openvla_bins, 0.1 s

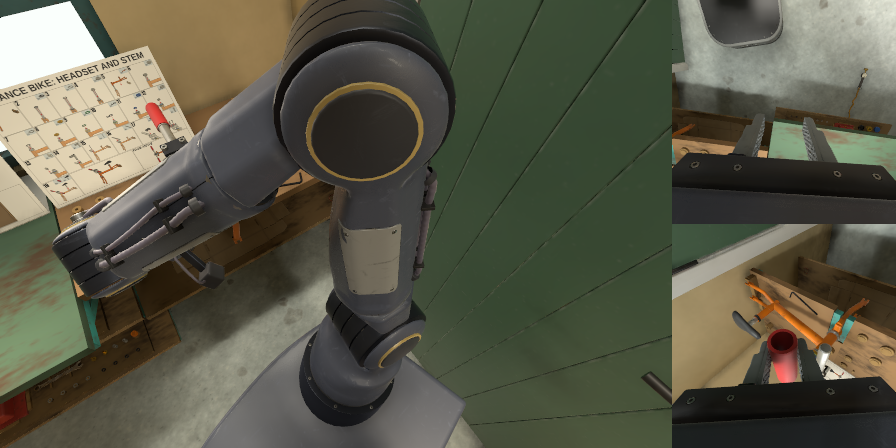R -191 -35 542, 22 -30 93, -58 72 37, 29. L -467 216 385, 0 55 83, -78 52 -34, 46. Base. Camera 1511, 0 -55 -83

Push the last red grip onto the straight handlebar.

126 132 135 128 128 128 41 128 128 128 128 128 128 106 128 128 128
